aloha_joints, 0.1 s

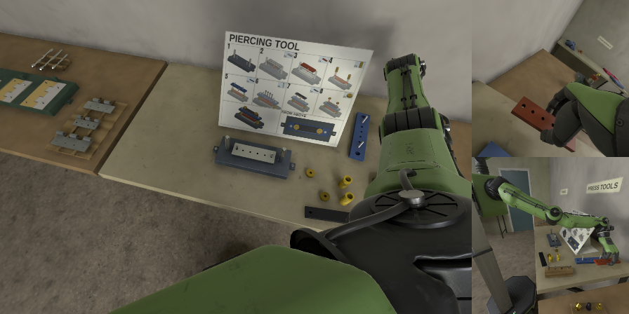R joints 39 51 31 -84 91, 367 -728 79, -1 0 -100, -64 -77 0, 32, tips 14 21 124, 23 68 125, 5 68 125, -10 42 56. Torso joints 777. Base. Camera 113 -27 666, 48 -19 -86, -37 -93 0
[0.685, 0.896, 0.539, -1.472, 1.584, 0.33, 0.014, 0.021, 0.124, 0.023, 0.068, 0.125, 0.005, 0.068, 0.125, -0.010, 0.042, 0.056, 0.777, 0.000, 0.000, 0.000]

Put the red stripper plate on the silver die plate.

[0.681, 0.894, 0.538, -1.467, 1.588, 0.18, 0.018, 0.059, 0.110, 0.021, 0.047, 0.118, 0.005, 0.049, 0.117, -0.010, 0.041, 0.056, 0.804, 0.000, 0.000, 0.000]
